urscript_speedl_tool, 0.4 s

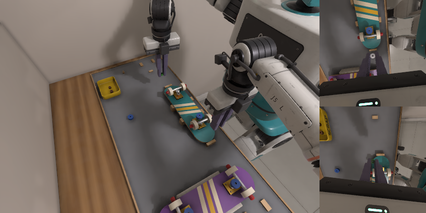R -2 461 546, -1 100 1, 96 0 29, 12. L 178 445 269, 0 100 0, 90 0 44, 17. Base. Camera 588, -2 79 61, 100 2 0

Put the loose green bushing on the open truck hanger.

speedl(in_tool([-0.174, 0.108, -0.008, 0.01, 0.00, -0.29]), a=5) # right
rq_move(255) # right
speedl(in_tool([0.000, 0.000, 0.000, 0.00, 0.00, 0.00]), a=5) # left
rq_move(254) # left
set_base([0.000, 0.000, 0.000])
